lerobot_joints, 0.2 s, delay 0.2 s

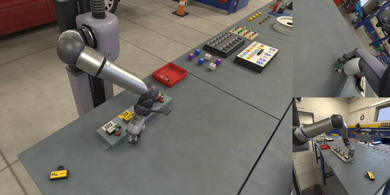R joints 120 30 40 96 87 82 -43, 522 -214 867, 0 0 -100, 18 -98 0, 4, tips 12 30 104, 20 45 106, 5 47 105, -9 36 47. Torso joints 714. Base. Camera 852 -548 1524, -49 55 -68, 72 69 4
{"j1.pos": 119.5, "j2.pos": 30.4, "j3.pos": 40.4, "j4.pos": 95.9, "j5.pos": 86.8, "j6.pos": 82.2, "j7.pos": -43.3, "grip.pos": 5, "thumb_x.pos": 12.1, "thumb_y.pos": 29.5, "thumb_z.pos": 104.3, "index_x.pos": 20.0, "index_y.pos": 45.4, "index_z.pos": 106.1, "middle_x.pos": 5.4, "middle_y.pos": 47.5, "middle_z.pos": 105.3, "ring_x.pos": -8.5, "ring_y.pos": 35.7, "ring_z.pos": 47.2, "t1.pos": 714.5, "forward.pos": 0.0, "left.pos": 0.0, "turn_left.pos": 0.0}

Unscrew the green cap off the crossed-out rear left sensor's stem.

{"j1.pos": 118.9, "j2.pos": 30.2, "j3.pos": 40.2, "j4.pos": 95.9, "j5.pos": 86.3, "j6.pos": 81.6, "j7.pos": -43.1, "grip.pos": 0, "thumb_x.pos": 14.4, "thumb_y.pos": 38.9, "thumb_z.pos": 101.5, "index_x.pos": 18.5, "index_y.pos": 38.4, "index_z.pos": 103.6, "middle_x.pos": 4.8, "middle_y.pos": 43.3, "middle_z.pos": 103.1, "ring_x.pos": -8.5, "ring_y.pos": 35.7, "ring_z.pos": 47.2, "t1.pos": 714.4, "forward.pos": -0.1, "left.pos": -0.1, "turn_left.pos": 0.0}
